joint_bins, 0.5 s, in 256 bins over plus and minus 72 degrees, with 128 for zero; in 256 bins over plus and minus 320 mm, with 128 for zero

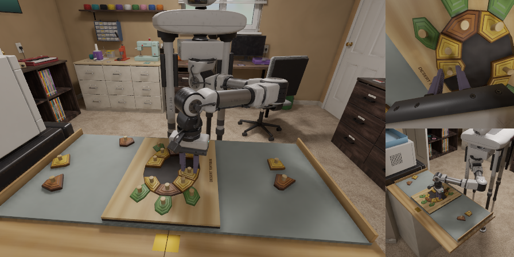R joints -40 94 84 111 84 94 131, 686 -126 49, 0 0 -100, -38 -92 0, 29. Torso joints 511. Base. Camera 1147 -193 449, -86 14 -48, 16 99 1

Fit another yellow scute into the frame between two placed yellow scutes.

119 133 122 129 121 131 111 66 128 128 128 128
